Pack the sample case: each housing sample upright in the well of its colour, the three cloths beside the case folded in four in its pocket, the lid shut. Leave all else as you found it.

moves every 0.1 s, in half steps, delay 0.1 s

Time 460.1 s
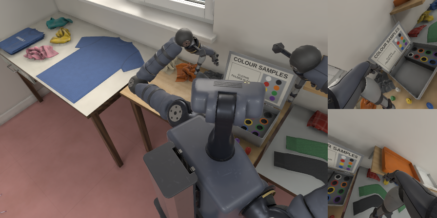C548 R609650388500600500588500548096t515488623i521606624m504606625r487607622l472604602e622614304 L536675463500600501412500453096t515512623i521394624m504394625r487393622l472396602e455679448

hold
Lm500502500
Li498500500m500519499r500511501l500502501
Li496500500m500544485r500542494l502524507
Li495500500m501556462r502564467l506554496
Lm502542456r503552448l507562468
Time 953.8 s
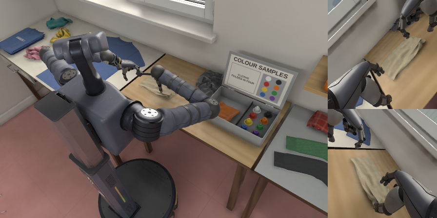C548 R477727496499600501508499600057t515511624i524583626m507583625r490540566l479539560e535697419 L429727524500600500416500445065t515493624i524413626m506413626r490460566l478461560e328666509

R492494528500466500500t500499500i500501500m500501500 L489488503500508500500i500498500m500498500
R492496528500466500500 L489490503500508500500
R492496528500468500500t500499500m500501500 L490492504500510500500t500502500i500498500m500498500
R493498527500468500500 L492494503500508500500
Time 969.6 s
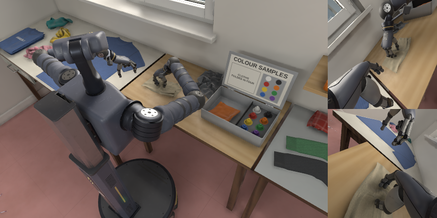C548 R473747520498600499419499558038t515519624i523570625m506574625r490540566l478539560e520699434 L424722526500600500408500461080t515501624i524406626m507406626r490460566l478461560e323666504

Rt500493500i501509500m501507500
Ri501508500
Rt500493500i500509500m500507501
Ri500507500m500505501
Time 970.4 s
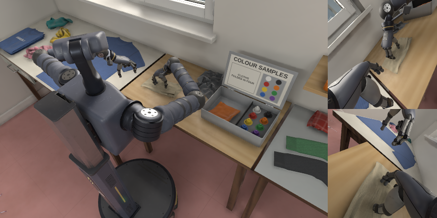C548 R473747520498600499419499558063t515508624i524587625m507585625r490540566l478539560e520699434 L424722526500600500408500461080t515501624i524406626m507406626r490460566l478461560e323666504

Rt501521498i499489500m500491499r500500497l501500497
Rt501525496i499487499m499488498
Rt501518497i500490499m499490498r500500497l501500497
Rt500507499i500493499m500493499r500500497
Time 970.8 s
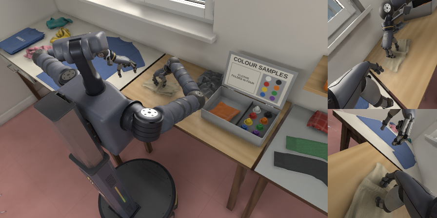C548 R473747520499600499419499558031t516529622i523575625m506575624r490540563l479539557e520699434 L424722526500600500408500461080t515501624i524406626m507406626r490460566l478461560e323666504

Rt500498501i500496500m500497501l501500498
Rt499496502r500500497l500500498
Rt499496502i500499501l500500498
Rt500496502r499501498l500501499
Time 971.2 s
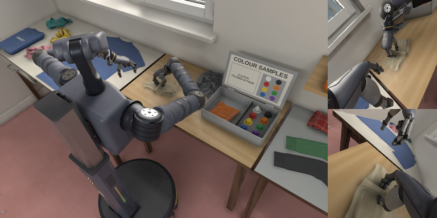C548 R473747520498600499419499558025t516530623i523571624m506570624r491540560l479539554e520699434 L424722526500600500408500461080t515501624i524406626m507406626r490460566l478461560e323666504

Rt500497501m500499501r499501500l500501500
Ri500499500r499501502l500501501
Rl500500502
Rr500500503l500500502
hold
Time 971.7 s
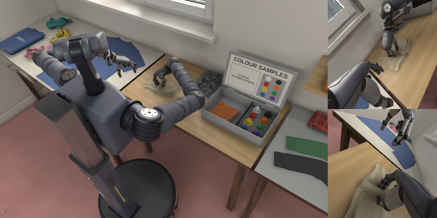C548 R473747520498600499419499558027t515528624i523570625m506570625r490541561l478540556e520699434 L424722526500600500408500461080t515501624i524406626m507406626r490460566l478461560e323666504

R500500500t500497500r500500502l500500502
Rt500495500i501501500m500502500r500500502
R500496500t500494500i501502500m500503500r500500502l500500502
R500492500t500493500i500504500m500504500r500500502
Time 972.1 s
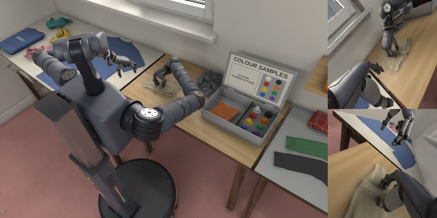C548 R473746520499600499419499558032t515524624i524571625m506571625r490541564l478540558e520699435 L424722526500600500408500461080t515501624i524406626m507406626r490460566l478461560e323666504

R501492499t500492500i500506500m500506500r500500502
R504496496t500495500l501500501
R506500497r500499501
R503506500l501499501
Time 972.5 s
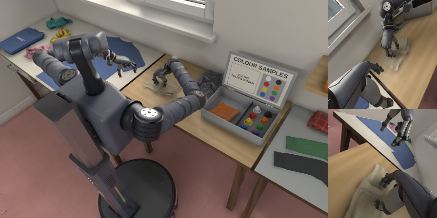C548 R473745520499600499419499558044t515517624i524576625m506576625r490541566l478540559e521699434 L424722526500600500408500461080t515501624i524406626m507406626r490460566l478461560e323666504

R500508500
hold
R500502500
hold
Rt500508500i500496500m500497500r500500499l500500499
Rt501516498i499492499m500493499r500500497l500500497
